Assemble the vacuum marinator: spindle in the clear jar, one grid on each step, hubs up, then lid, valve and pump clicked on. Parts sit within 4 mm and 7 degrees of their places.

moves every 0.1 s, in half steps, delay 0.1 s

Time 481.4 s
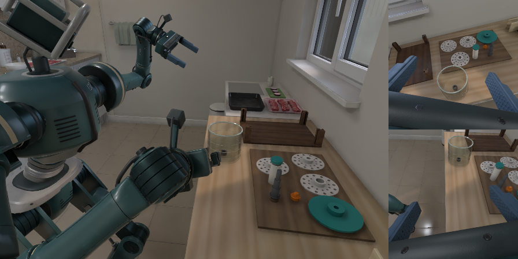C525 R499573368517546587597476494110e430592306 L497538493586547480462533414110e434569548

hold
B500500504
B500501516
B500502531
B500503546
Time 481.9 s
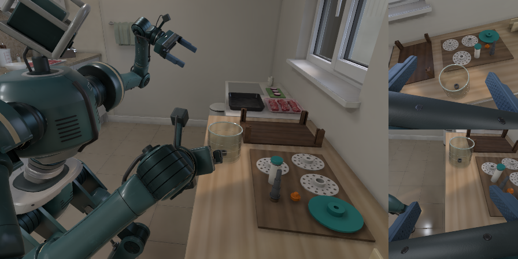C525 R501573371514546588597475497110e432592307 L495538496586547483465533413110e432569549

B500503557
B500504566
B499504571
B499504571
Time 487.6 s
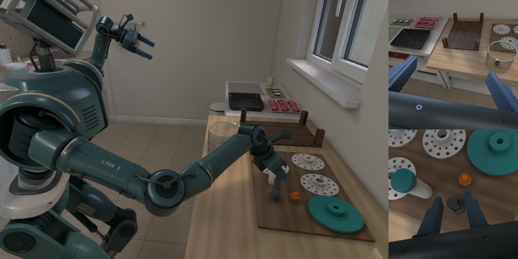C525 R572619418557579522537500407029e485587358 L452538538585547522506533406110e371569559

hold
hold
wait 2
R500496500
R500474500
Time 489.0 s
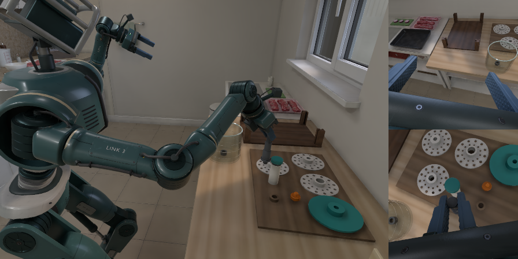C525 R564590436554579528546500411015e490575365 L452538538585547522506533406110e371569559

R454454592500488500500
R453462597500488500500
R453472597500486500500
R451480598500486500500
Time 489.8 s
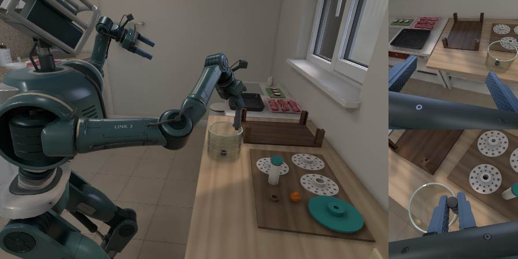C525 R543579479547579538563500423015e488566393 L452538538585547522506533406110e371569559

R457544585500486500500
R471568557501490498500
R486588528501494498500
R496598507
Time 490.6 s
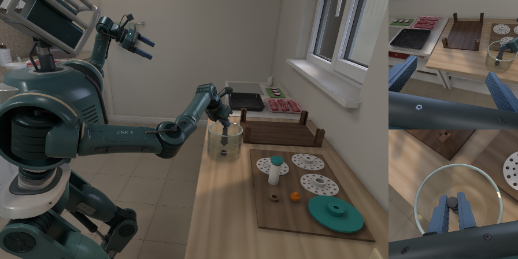C525 R535609495544579543570500429015e482578403 L452538538585547522506533406110e371569559

hold
hold
hold
R498502499
R498506499
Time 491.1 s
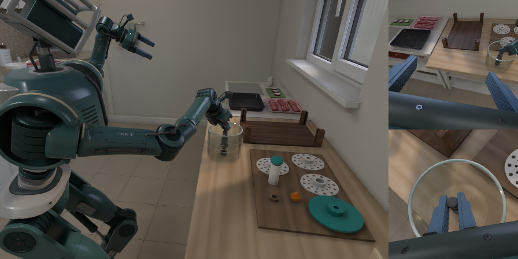C525 R535612495544579543570500429015e482580403 L452538538585547522506533406110e371569559

R496510499
R497512500
R500512500
R500510500
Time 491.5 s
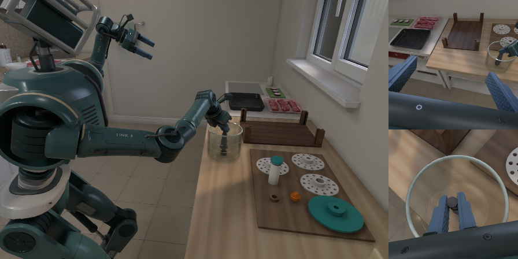C525 R535614495544579543570500429015e482582403 L452538538585547522506533406110e371569559

R500510500
R500510500
R500512500
R500512500499500502500
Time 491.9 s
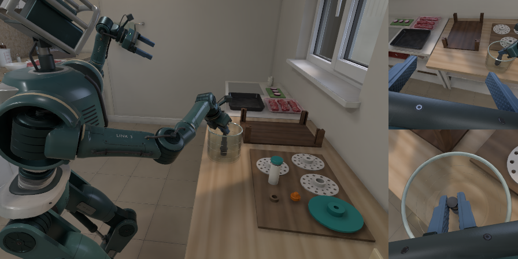C525 R535617495544579543570500429015e481583402 L452538538585547522506533406110e371569559

R500510500
R498510499
R498510499
hold
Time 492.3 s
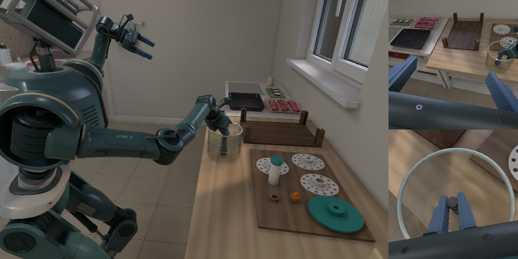C525 R535619495544579543570500429015e481583403 L452538538585547522506533406110e371569559

hold
R500502500499500502521
hold
hold
hold
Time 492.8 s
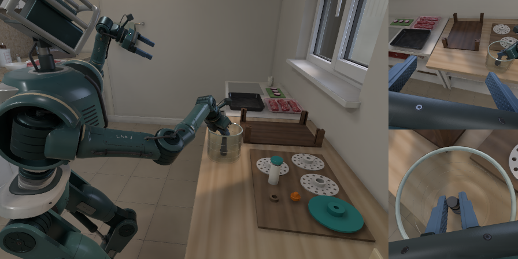C525 R535619495544579542570500429024e481584403 L452538538585547522506533406110e371569559

hold
hold
R500494500
R498474499
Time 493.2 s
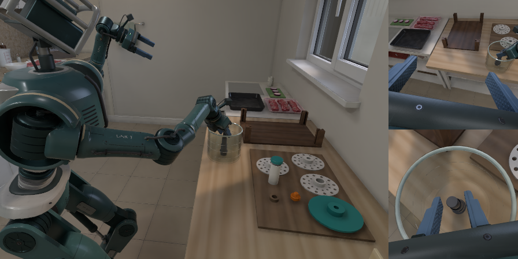C525 R535619495543580542570500429036e481584403 L452538538585547522506533406110e371569559

R500452494500502500530e505488497
R504432480500506500500
R508426457500510500500
R512442428499514502500
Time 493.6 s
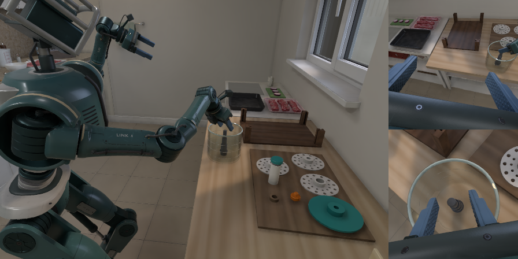C525 R536608492545579541568500427054e482581402 L452538538585547522506533406110e371569559

R518468407499516502500
R519490397500516503500
R518502394500516503500
R520508392499516502500
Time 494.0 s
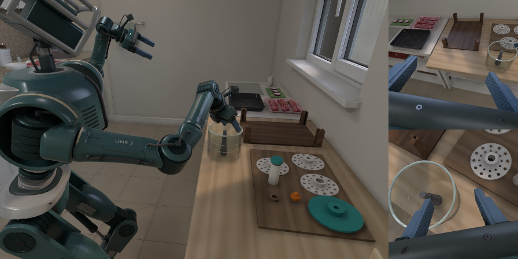C525 R539602472548580536559500419066e487581387 L452538538585547522506533406110e371569559

R520510392499516502500
R517510393497516503500
R517510393497516503500
R518508394499516502500
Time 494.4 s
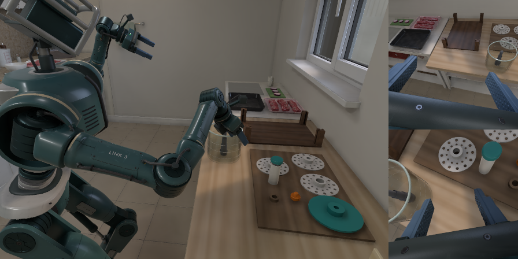C525 R542603448551581529549500413066e488584369 L452538538585547522506533406110e371569559

R518508394500518503500
R518510394500518503500
R518510394499516502500
R518508394497516503500
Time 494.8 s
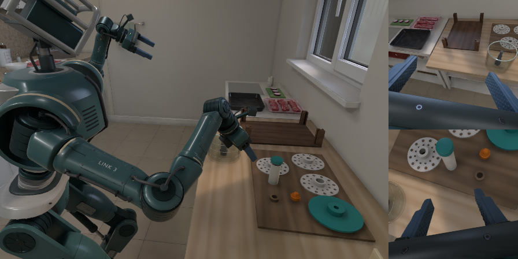C525 R546605425554581522537501407066e484586352 L452538538585547522506533406110e371569559

R517506395497518503500
R516508397499518502500
R516508403499516502500
R513506421499512502500
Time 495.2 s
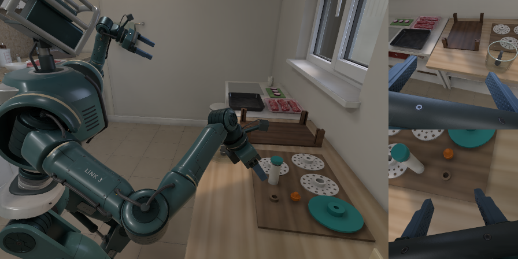C525 R550607402555582514525500403066e479585338 L452538538585547522506533406110e371569559

R509502447500508500500
R504502474500504500500
hold
hold
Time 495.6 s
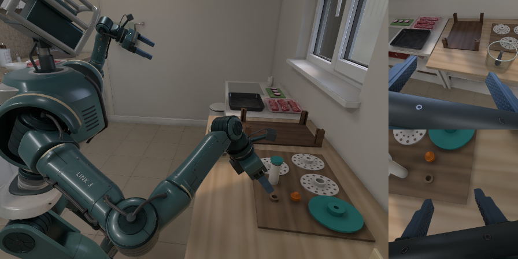C525 R551607393555583512520500402066e475585331 L452538538585547522506533406110e371569559

R500500500
B503502503
B511506511
B521513523
B531519534
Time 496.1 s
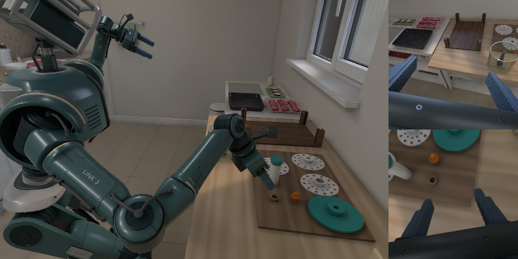C525 R554607398555583513522500403066e478585334 L452537541585547524508533406110e371569560

B540525543
B547530550
B551533556
B553535559
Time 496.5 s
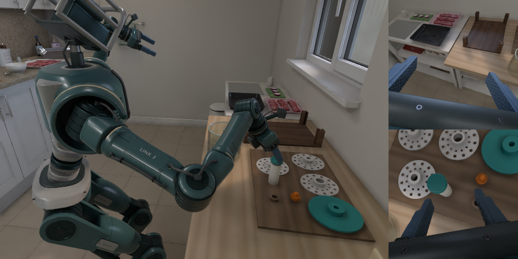C525 R571607437552583520535500406066e502585359 L451538565581547535520533408110e368569571

B554536560
R500500500 B552534557
B549532554
B543528548
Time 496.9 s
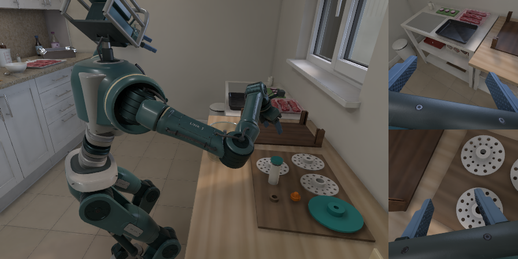C525 R585607489548583529551500414066e530585401 L443538594574547548536533413110e361569585

B536523540
B527517530
B517510518
B507504508
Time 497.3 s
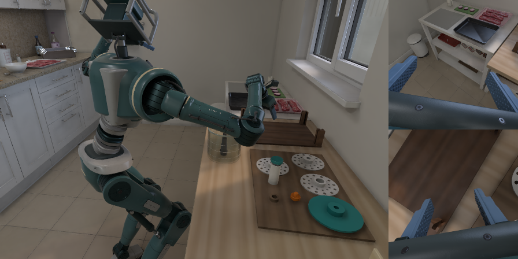C525 R588607523545583534560500420066e545585433 L436538612568547556546533417110e354569594

hold
hold
hold
hold
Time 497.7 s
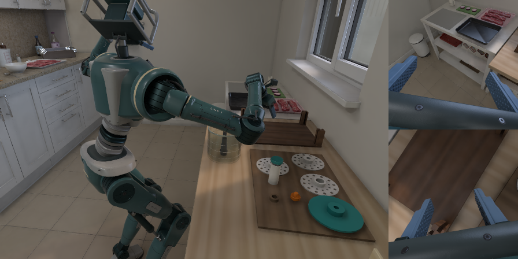C525 R588607524545583534561500421066e546585436 L435538612567547557546533418110e353569595

hold
hold
R509504481500504500500
R520510456500508500500
R529516430500514500500
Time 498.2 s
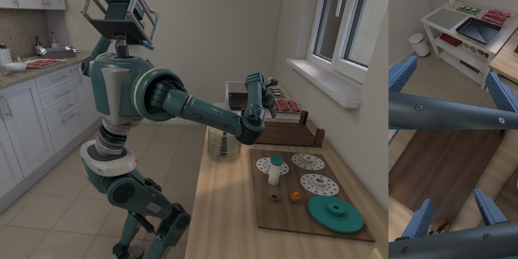C525 R589608523545583534560500420066e546585435 L435538612567547557546533418110e353569595

R535522414500518500500
R539524407500518500500
R540524405500518500500
R540524402499518504500
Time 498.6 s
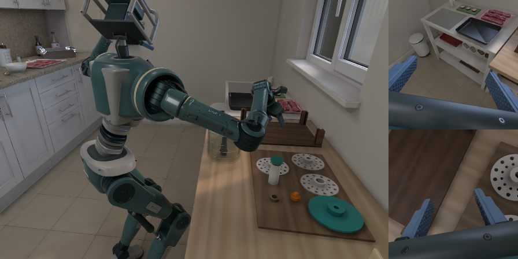C525 R596612506549583529550500414066e543584422 L435538612567547557546533418110e353569595

R537524403498518509500
R537524403496518510500
R537526403495518514500
R537526403494518519500
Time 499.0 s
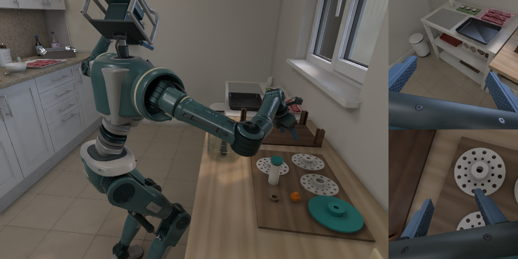C525 R604617485548585521538501408066e539580409 L435538612567547557546533418110e353569595

R535528403493518523500
R532526406493518526500
R532524406493518529500
R530526412492516530500
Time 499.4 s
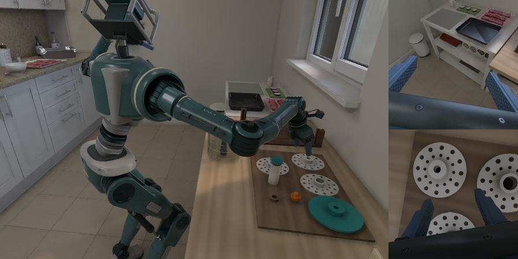C525 R611623464535593511525502403066e538577406 L435538612567547557546533418110e353569595

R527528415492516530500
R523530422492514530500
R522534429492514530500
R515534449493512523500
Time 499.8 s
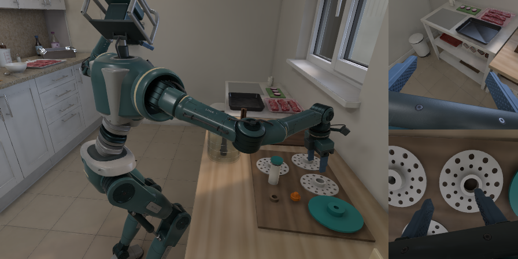C525 R617629445513599504513502401066e541578412 L435538612567547557546533418110e353569595

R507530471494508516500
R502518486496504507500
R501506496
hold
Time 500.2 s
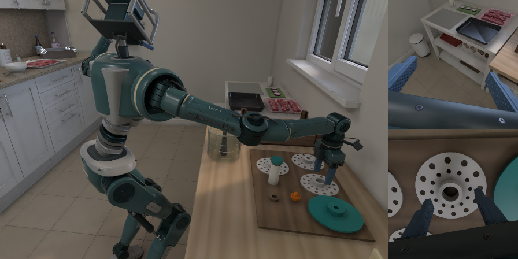C525 R619635437500600501506501400066e545578422 L435538612567547557546533418110e353569595

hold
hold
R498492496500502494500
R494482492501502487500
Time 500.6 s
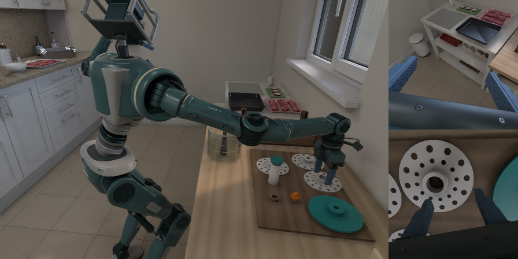C525 R619635437500600500506500400066e545578422 L435538612567547557546533418110e353569595

R491468486501504477500
R489460485501504472500
R486456483501504469500
R485454484502504467500
